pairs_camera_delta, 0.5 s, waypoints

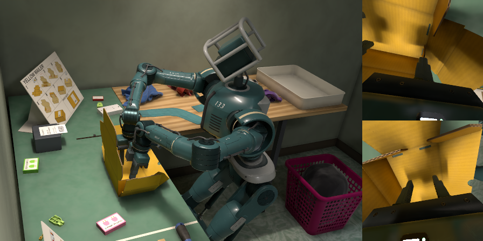R -215 167 1616, -10 88 47, 92 -10 38, 50. L -185 213 1478, -28 88 39, 39 47 -79, 0. Base. Camera 991, 9 -87 -48

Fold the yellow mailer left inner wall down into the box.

R: position x=+30 y=-82 z=+30 rotation rx=+0.0 ry=-0.1 rz=-0.5 grip=-15 | L: position x=-1 y=+7 z=+2 rotation rx=+0.0 ry=+0.1 rz=-0.4 | base forward=+0 left=+0 turn_left=+0.0
